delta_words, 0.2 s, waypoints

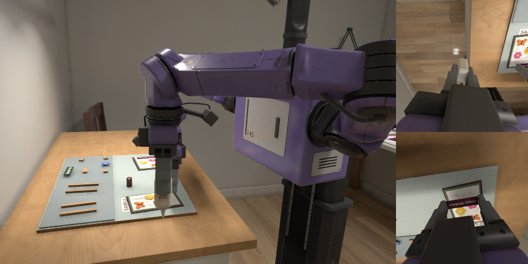R -73 367 816, 0 100 0, 33 0 -95, 71. L -58 245 542, 0 100 0, -6 0 100, 23. Base. Camera 1268, 1 25 97, 100 -4 0

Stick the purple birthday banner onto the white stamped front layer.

R right 5 down 13 near 3 ccw 2 close 2 L right 0 close 23 B500500500
